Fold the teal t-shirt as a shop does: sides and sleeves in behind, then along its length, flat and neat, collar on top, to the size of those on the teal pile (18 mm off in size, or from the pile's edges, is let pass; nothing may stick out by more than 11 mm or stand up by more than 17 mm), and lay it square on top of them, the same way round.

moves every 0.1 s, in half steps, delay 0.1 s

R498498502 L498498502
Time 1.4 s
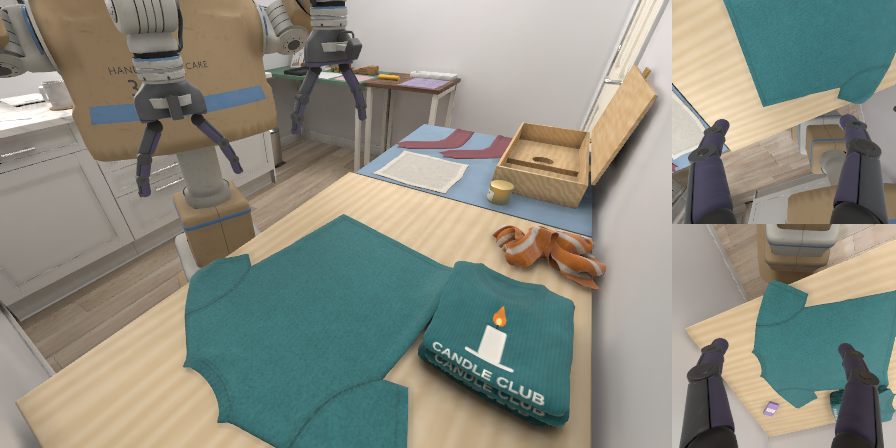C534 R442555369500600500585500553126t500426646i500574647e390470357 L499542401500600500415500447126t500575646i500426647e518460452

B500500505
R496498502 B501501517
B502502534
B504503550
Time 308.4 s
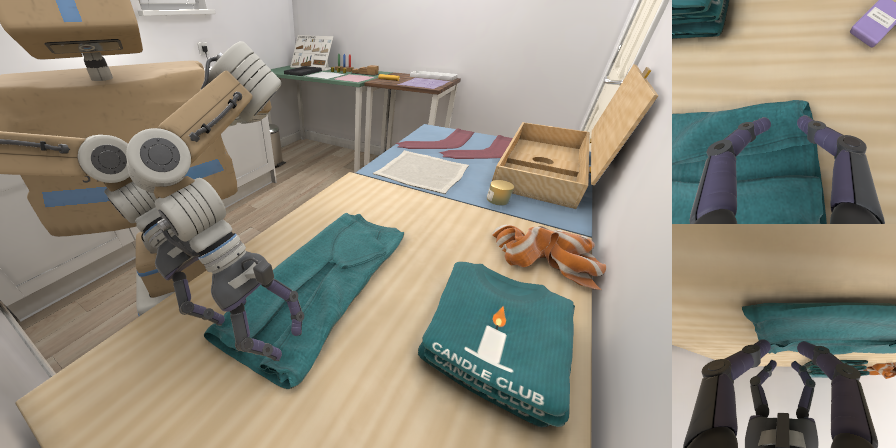C534 R454603341559572463556498583031t500476646i500523647e371530341 L480603324548583472444504417031t500524646i500477646e463523389

hold
hold
R496496500
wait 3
R498502502t500499500i500501500 L500500502t500501500i500499500
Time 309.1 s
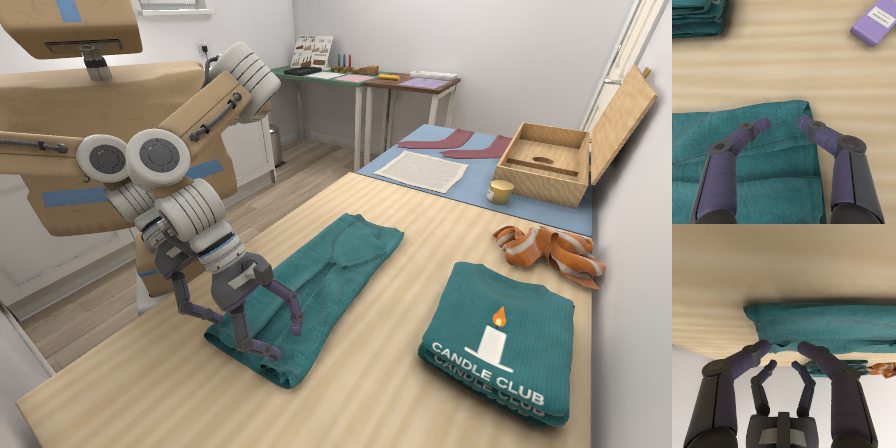C534 R453603340559572463556498583031t500476646i500523647e371529341 L480603324548584472444504417031t500524646i500477646e463523389

R498506502 L500506502500500502500
R500512502498500500500 L500514504
R500518502498502500500e508508506 L500516504498502502500
R498520500 L500518504496502502500
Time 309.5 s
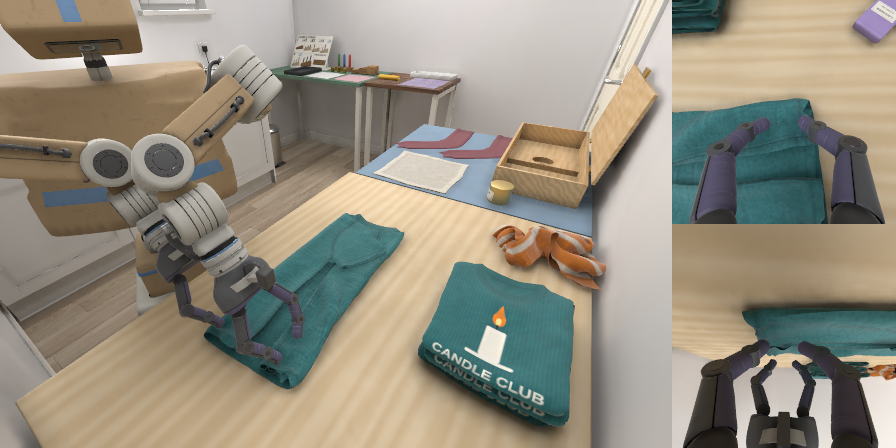C534 R453606340558572462556498583033t500475646i500524647e372531341 L480606324546584472444503417033t500525646i500476646e465524389

R498518500 L500518502
R498514498 L498516500
R498510498 L496512500
R494508496 L496506498
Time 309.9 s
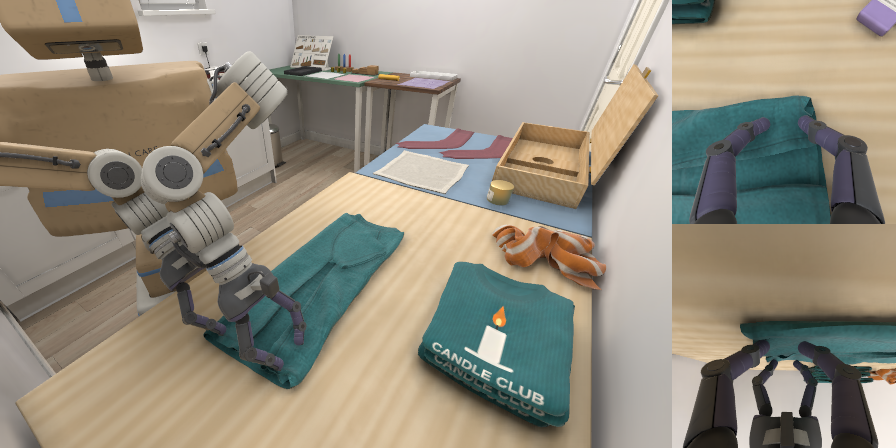C534 R453610340558572462557498582033t500475646i500524647e372533341 L480610324546584471444502417033t500525646i500476646e466527389

R494504496 L496504498
R494502498 L494502498
hold
R496498500
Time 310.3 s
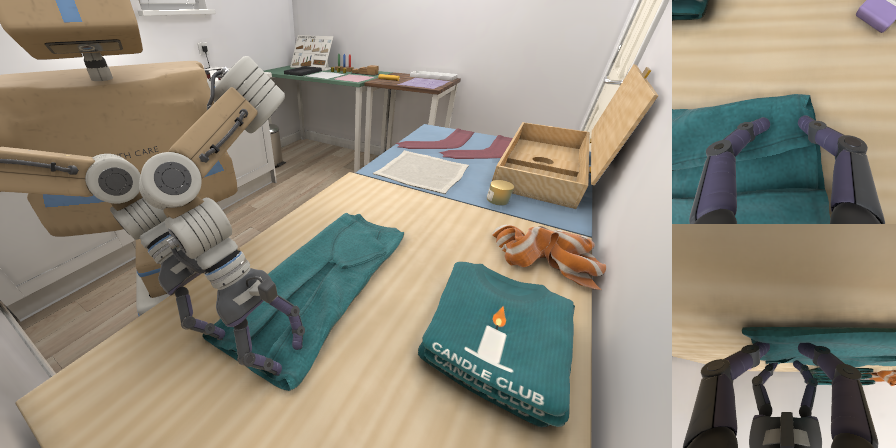C534 R453611339558572462556498583033t500475646i500524647e372534340 L479611323546584471444502417033t500525646i500476646e464528388

hold
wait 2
L498498502
R498500502 L498500502
R498502502 L498502502
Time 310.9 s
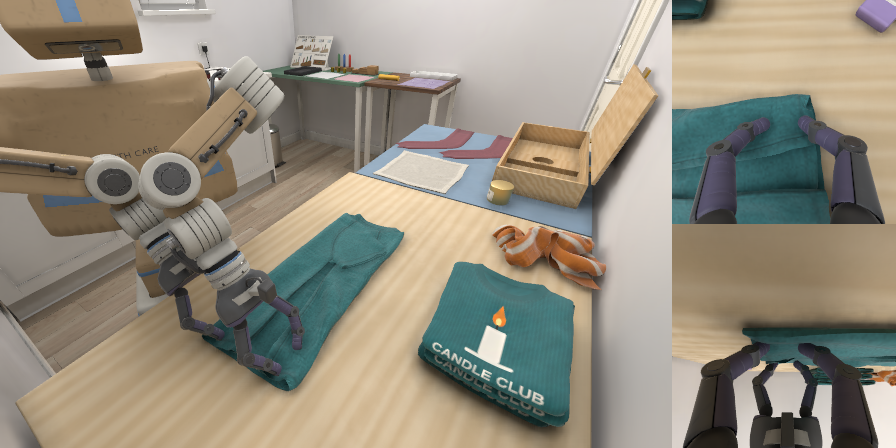C534 R453611339558572462556498582033t500475646i500524647e371534340 L479611323546584471444502417033t500525646i500476646e464528388

R500502502 L498502502
R500502500 L498502502
L498502504
R498502502 Li500500501
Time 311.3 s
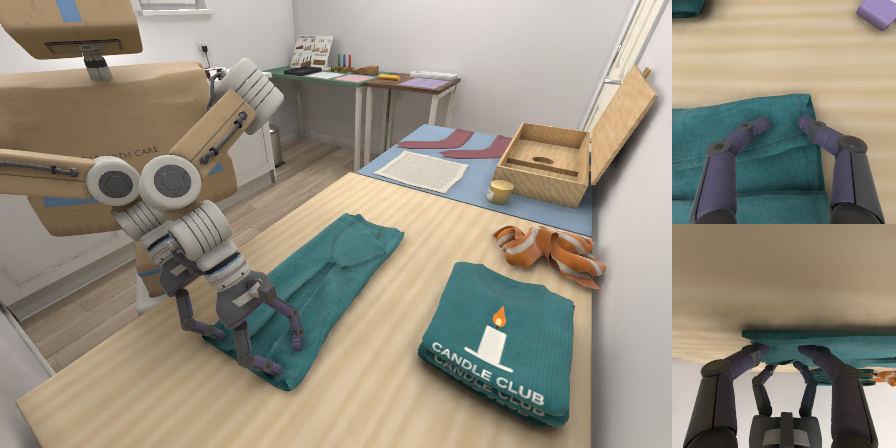C534 R453612339558572462557498582033t500475646i500524647e372534340 L479612323546584470444502417032t500524646i500476646e464528388

R498502502 L498502502
Lt500501501
R498502500500500502500
R500502502t500502499i500496499 L500502504t500499500i500504499
R502502504t500509498i500486496 L502502506t500492498i500513496
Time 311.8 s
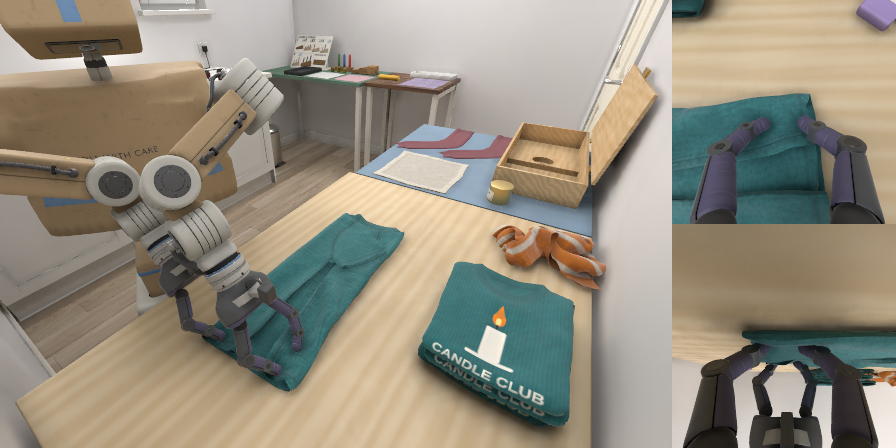C534 R453612339558572461557499582032t500476646i500525647e372534341 L479612323546584470444501417032t500524646i500476647e464528388

R502502506t500517494i500475490 L502502506t500484495i500524491
R502502508t500525490i500465483 L502502508t500476490i500533484
Rt500522490i500470484 L504500508t500478490i500529484
R502500508t500516493i500480490 Lt500485494i500520490
